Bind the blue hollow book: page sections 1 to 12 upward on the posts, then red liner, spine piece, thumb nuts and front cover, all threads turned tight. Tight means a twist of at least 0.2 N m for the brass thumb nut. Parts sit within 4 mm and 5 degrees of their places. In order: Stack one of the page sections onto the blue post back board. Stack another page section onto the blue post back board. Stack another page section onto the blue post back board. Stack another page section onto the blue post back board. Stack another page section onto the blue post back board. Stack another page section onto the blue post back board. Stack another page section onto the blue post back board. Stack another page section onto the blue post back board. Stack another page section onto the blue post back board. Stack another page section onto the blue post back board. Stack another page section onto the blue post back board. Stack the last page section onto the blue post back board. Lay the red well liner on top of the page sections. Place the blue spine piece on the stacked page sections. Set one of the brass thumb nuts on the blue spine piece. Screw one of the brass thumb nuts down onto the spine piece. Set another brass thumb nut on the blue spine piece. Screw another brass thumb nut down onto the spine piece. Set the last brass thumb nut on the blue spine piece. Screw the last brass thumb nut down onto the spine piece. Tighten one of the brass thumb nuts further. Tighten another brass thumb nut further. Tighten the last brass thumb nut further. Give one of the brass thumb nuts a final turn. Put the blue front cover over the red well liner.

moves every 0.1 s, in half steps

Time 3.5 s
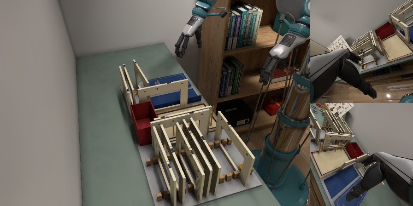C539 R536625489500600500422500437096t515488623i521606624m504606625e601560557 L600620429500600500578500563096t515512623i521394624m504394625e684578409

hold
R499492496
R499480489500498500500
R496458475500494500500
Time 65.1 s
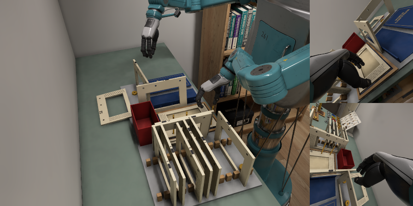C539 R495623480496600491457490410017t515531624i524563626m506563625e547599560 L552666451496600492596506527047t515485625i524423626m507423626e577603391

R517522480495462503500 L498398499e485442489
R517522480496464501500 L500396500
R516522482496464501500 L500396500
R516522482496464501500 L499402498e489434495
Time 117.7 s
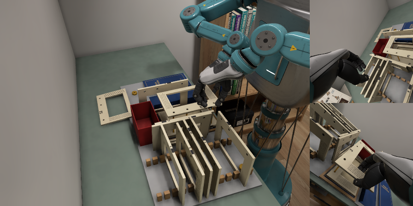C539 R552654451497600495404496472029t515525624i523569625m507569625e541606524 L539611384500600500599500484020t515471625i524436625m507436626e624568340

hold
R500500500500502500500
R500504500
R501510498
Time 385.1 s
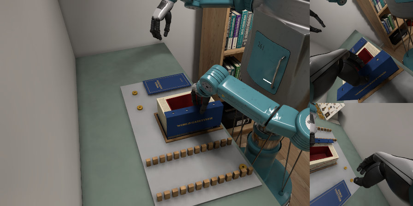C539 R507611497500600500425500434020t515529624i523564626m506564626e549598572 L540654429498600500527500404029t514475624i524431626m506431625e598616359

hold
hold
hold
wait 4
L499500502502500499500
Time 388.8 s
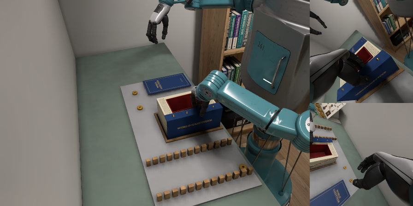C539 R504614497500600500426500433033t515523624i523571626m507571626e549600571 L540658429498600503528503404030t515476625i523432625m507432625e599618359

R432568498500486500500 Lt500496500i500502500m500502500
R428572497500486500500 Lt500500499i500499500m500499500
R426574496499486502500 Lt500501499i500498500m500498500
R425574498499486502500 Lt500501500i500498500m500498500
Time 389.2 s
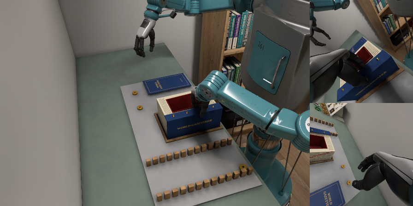C539 R487631496501600500434500425040t515519624i523574626m507575626e547606565 L540658429498600503528503404033t515478624i524430625m507430625e599619359

R425574498499484502500 Lt500502500i500497500m500497500
R430576497499486502500 L500500500t500505500i500494500m500494500
R442578497501488502500 L500494500t500506500i500491500m500491500
R457580497501492502500 L501486498t500504500i500491500m499491500
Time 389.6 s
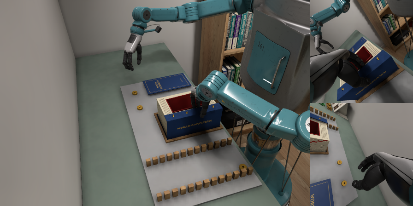C539 R473647496501600500443500418040t515519624i523574626m507575626e543611555 L540658429498600502528503404042t515483624i524426625m507425625e599618359

R475584499499496502500 L502484492498500499500i500493500
R490588499 L505486485499500498500i500499500m499500500
R498588499 L507492477497500497500i500502500m500502500
R500584500 L508498475497502497500i500503500m501503500
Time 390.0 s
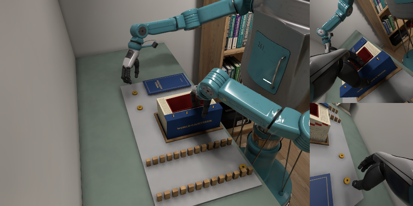C539 R470663496500600500444500417040t515519624i523574626m507575626e544618550 L540655427499600502528502404049t515484624i524420625m506421625e600617357

R500568500e505520489 L505504483t500499500
R500548500 L502510492
R500526500 L502512499
L500514500
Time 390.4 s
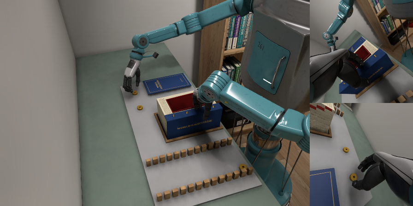C539 R470676496500600500444500417040t515519624i523574626m507575626e545621548 L541656424500600501527501404046t515484624i524422625m507423625e601617356

hold
L500508500
L500494500
L500482500
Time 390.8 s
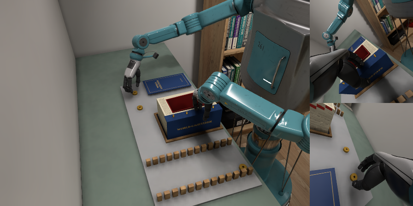C539 R470677495500600500444500417040t515519624i523574626m507575626e545621548 L541657424500600500527500404046t515484624i524423625m507423625e601617357

L500472500
L500470500
L501470496498496499500
L500470492500492500500
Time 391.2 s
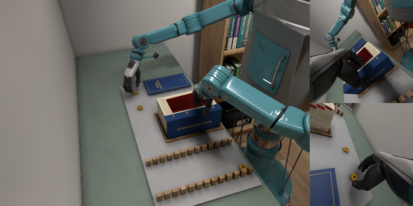C539 R470676495500600500444500417040t515519624i523574626m507575626e545621548 L541651424500600500527500404046t515484624i524423625m507423625e600615356

L498466479500484500500
L499460468500474500500
L498458460500468500500
L498458458501464498500
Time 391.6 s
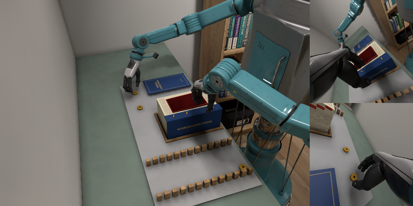C539 R470676495500600500444500417040t515519624i523574626m507575626e545621548 L541642417500600500544500410046t515484624i524423625m507423625e604611352

L497458455500462500500
L497456455500464500500
L499458454500464500500
L499458454500462500500e525468478
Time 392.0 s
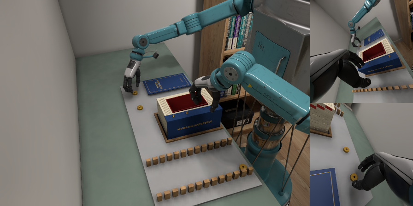C539 R470676495500600500444500417040t515519624i523574626m507575626e545621548 L541633408500600500567500425046t515484624i524423625m507423625e609606347

L497458455500462500500
L497456455500464500500
L497458455500464500500
L497458455500462500500
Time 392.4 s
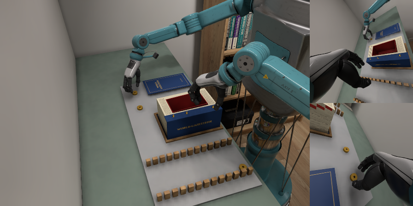C539 R470676495500600500444500417040t515519624i523574626m507575626e545621548 L540624398500600500585500447046t515484624i524423625m507423625e614600343

L499458456500462500500
L499458454498464499500
L499458456498466499500
L498462460500468500500
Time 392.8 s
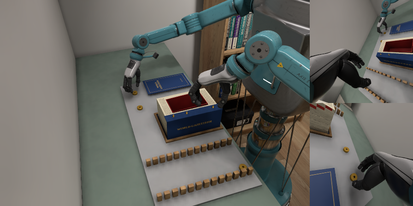C539 R470676495500600500444500417040t515519624i523574626m507575626e545621548 L540615388500600500596500471046t515484624i524423625m507423625e616595341

L499472470500474500500
L500482481500484500500
L499492491
L499498498500498500500
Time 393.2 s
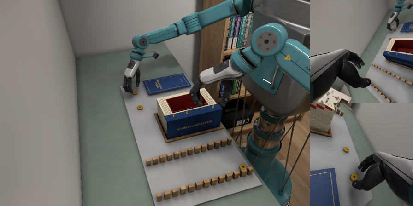C539 R470676495500600500444500417040t515519624i523574626m507575626e545621548 L539611384500600500599500484046t515484624i524423625m507423625e617593341

hold
hold
R500510500
R502520501
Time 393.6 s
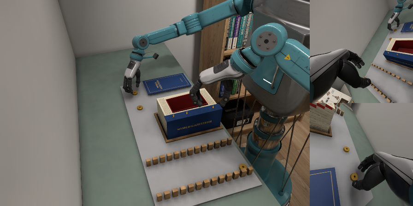C539 R470678496500600500444500417040t515519624i523574626m507575626e545621547 L539611384500600500599500484046t515484624i524423625m507423625e617593341

R502524501
R502524501502500501500
R502520501
R500514500
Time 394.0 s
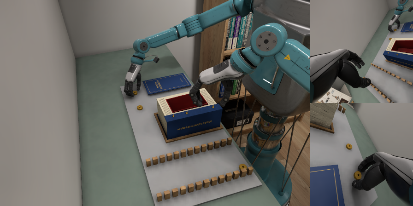C539 R470682496500600501444500417040t515519624i523574626m507575626e546623546 L539611384500600500599500484046t515484624i524423625m507423625e617593341

R500508500
hold
R500502500t500503500i500497500m500497500
Rt500509500i500491500m500491500
Rt500512500i500487500m500487500
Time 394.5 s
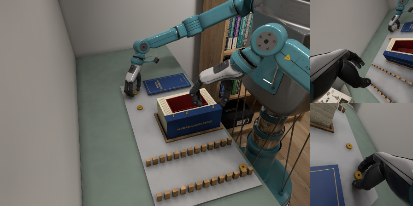C539 R470683495500600500444500417035t515522624i523573626m506571626e546623546 L539611384500600500599500484046t515484624i524423625m507423625e617593341

Rt500512500i500486500m500487500
Rt500509500i500492499m500494499
Rt500500499i500497499m500498499
Rt500505498i500497499m500497498
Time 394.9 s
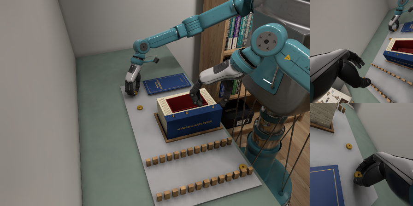C539 R470683495500600500444500417019t515529625i524563626m507564626e545623546 L539611384500600500599500484046t515484624i524423625m507423625e617593341

Rt500508497i499495498m499494497
Rt501511497
Rt501511497i499494498m500493498
hold
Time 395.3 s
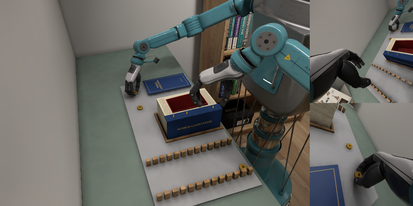C539 R470683495500600500444500417018t516530624i524563625m506563625e546623546 L539611384500600500599500484046t515484624i524423625m507423625e617593341

hold
hold
hold
hold
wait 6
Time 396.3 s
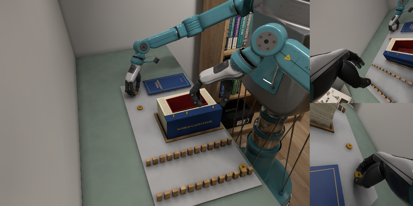C539 R470683495499600500444500417018t516530624i524562625m507563626e546623546 L539611384500600500599500484046t515484624i524423625m507423625e617593341

R500494500
R500482500
R500458500t500509498i499496499m499494498
R500436500t500507498
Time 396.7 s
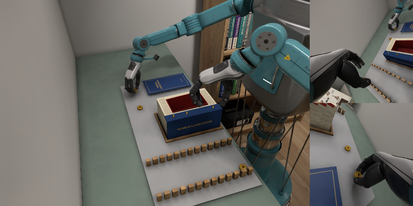C539 R470677496500600501444500417018t516529624i524562625m507563626e545622547 L539611384500600500599500484046t515484624i524423625m507423625e617593341

R498416499
R498406499m500495498
R500402500i500497499
R503406497
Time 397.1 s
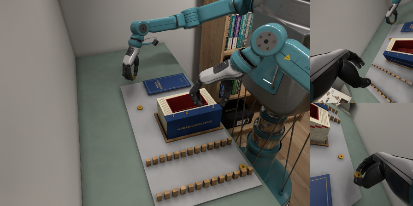C539 R470657496499600501444500417018t515529624i524562625m506562626e544615552 L539611384500600500599500484046t515484624i524423625m507423625e617593341

R513418485499496498500e489464509
R523434472499492498500
R542462452500488500500
R556486433500486500500
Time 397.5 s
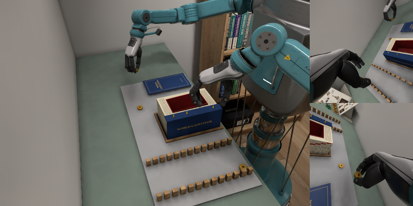C539 R477646488500600500449500414018t515529624i524562625m507562626e542610553 L539611384500600500599500484046t515484624i524423625m507423625e617593341

R566500422500484500500
R567500418500482500500t501510498m500495498
R569500419501482498500t501511497i499496499m500494497
R569500419499482498500t501512497
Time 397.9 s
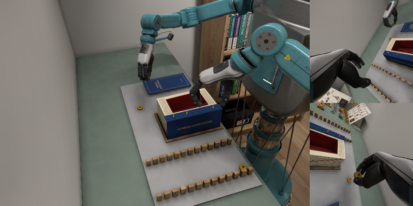C539 R491646470500600501461501408018t516529624i524562625m507562625e542613548 L539611384500600500599500484046t515484624i524423625m507423625e617593341

R569500419498482499500t501510498
R569500419500482500500t501508498i499497499m499495498
R569500419500482500500
R569500419500482500500t500508498e494502452
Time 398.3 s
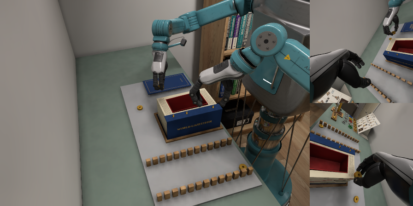C539 R506646453500600500473500404018t516529624i524562625m506562625e540616540 L539611384500600500599500484046t515484624i524423625m507423625e617593341

R569500419498482499500
R569500419499482498500
R568500420500482500500
R563500423500482500500
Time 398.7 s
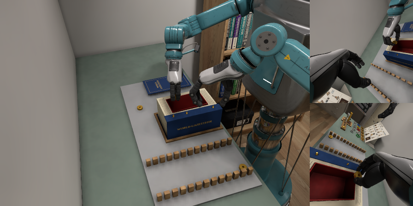C539 R520646436500600501486501401018t516529624i524562625m506562625e540616528 L539611384500600500599500484046t515484624i524423625m507423625e617593341

R555508435498486499500
R542518450498490499500
R525532472500494500500
R510536488
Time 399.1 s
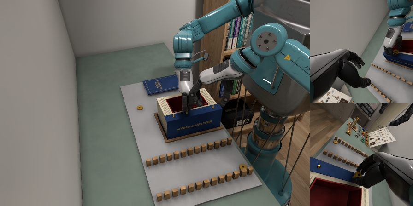C539 R528651426500600500493500400018t516529624i524562625m506562625e541619519 L539611384500600500599500484046t515484624i524423625m507423625e617593341

R503530497
R500516500
R500506500
hold
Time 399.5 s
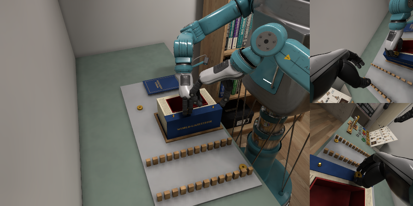C539 R528654426500600500493500400018t516529624i524562625m506562625e542621519 L539611384500600500599500484046t515484624i524423625m507423625e617593341

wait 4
R498500501
hold
hold
R501504498
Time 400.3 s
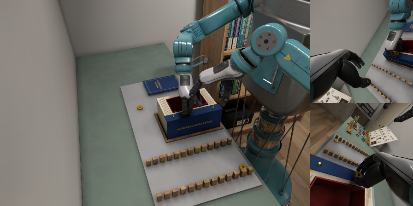C539 R528654426500600500493500400018t516529624i524562625m506562625e542621519 L539611384500600500599500484046t515484624i524423625m507423625e617593341

R501508498
R500512500
R500512500
R500512500t499510498
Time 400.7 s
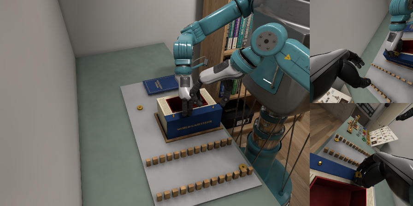C539 R528656426500600500493500400018t516529624i524562625m506562625e543622519 L539611384500600500599500484046t515484624i524423625m507423625e617593341

Rt499509498
hold
Rt499511497
Rt499512496i499496499m500495498
hold
Rt499511497
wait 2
Rt500518495i499494499m500492497
R498502501500506500500t500522493i499492498m500490496
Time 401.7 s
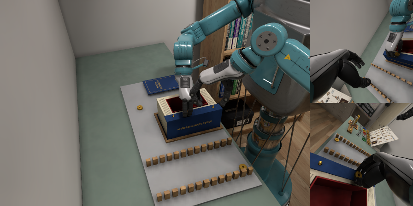C539 R528656426500600500492500400017t516529624i524562626m506562625e543622519 L539611384500600500599500484046t515484624i524423625m507423625e617593341

R498504501500528500500
R498504501500550500500i499491497
R498504501502570501500
R498504499502584501500
